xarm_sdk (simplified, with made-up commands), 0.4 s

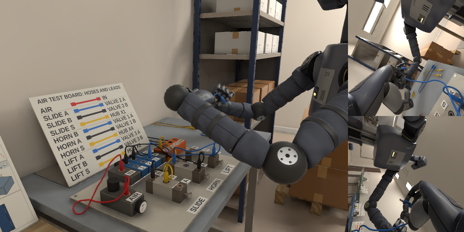R 441 -64 1051, -11 99 -6, -76 -5 65, 0, tips 17 35 106, 19 56 107, 7 45 63, -10 43 56, -22 42 51. L 507 67 1026, 4 -67 -74, 56 63 -54, 12, tips 17 -27 107, 17 -66 108, 7 -43 74, -10 -41 66, -21 -39 60. Base. Camera 448 938 1251, 18 -95 -25, -98 -19 0
right.set_servo_cartesian([441.4, -64.2, 1051.0, 95.1, 49.6, -169.8])
right.set_gripper_position(0)
right.move_thumb(17.5, 35.5, 105.6)
right.move_index(18.7, 55.6, 107.4)
right.move_middle(6.6, 44.8, 62.6)
right.move_ring(-10.5, 43.0, 55.9)
right.move_little(-22.1, 42.2, 50.5)
left.set_servo_cartesian([507.5, 66.9, 1025.9, -144.1, 23.5, 154.2])
left.set_gripper_position(109)
left.move_thumb(17.4, -27.4, 106.6)
left.move_index(17.4, -66.4, 107.6)
left.move_middle(6.5, -43.1, 74.1)
left.move_ring(-9.7, -40.6, 66.0)
left.move_little(-20.9, -38.7, 59.8)
base.move(0.0, 0.0, 0.0)

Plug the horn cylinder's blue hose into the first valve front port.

right.set_servo_cartesian([441.5, -64.4, 1051.0, 95.0, 49.6, -169.8])
right.move_thumb(19.8, 52.9, 97.2)
right.move_index(23.6, 35.8, 91.4)
right.move_ring(-10.7, 43.3, 55.9)
right.move_little(-21.7, 42.2, 50.4)
left.set_servo_cartesian([487.2, 38.3, 1039.4, -136.8, 27.7, 141.7])
left.move_thumb(17.3, -27.6, 106.6)
left.move_middle(6.5, -43.1, 74.2)
left.move_ring(-9.7, -40.7, 66.0)
left.move_little(-20.7, -38.7, 59.8)
